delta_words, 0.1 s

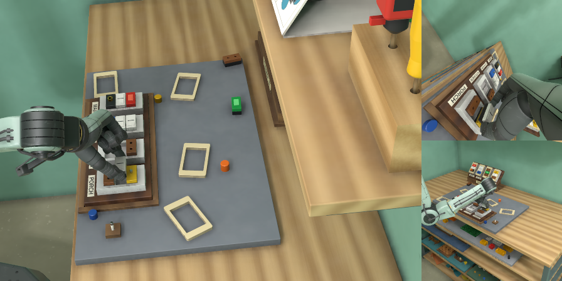R -235 972 997, 50 86 4, -9 1 100, 23, tips 20 26 148, 20 83 150, 8 54 76, -14 51 67. Camera 1071, -3 68 73, 100 5 0

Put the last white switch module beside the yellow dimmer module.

R left 6 down 8 away 2 tipaway 0 close 15t501514498i501488498m500500500r500500500
